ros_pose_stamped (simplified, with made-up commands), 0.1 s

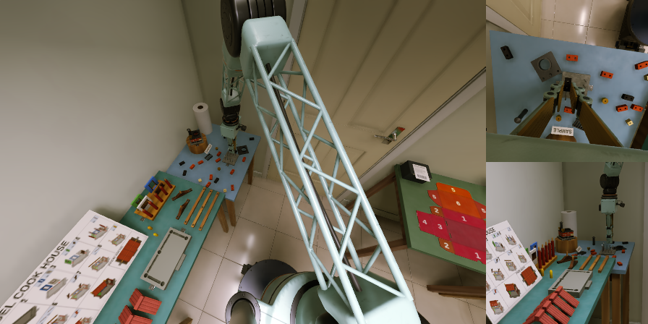R 684 546 79, -1 0 -100, -100 0 1, 16. Camera 48 235 944, 53 20 -82, 35 -94 0
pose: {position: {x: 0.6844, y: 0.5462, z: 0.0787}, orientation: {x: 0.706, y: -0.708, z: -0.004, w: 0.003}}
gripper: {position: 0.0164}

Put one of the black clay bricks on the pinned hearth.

pose: {position: {x: 0.6846, y: 0.5462, z: 0.0760}, orientation: {x: 0.708, y: -0.706, z: 0.003, w: -0.001}}
gripper: {position: 0.0090}
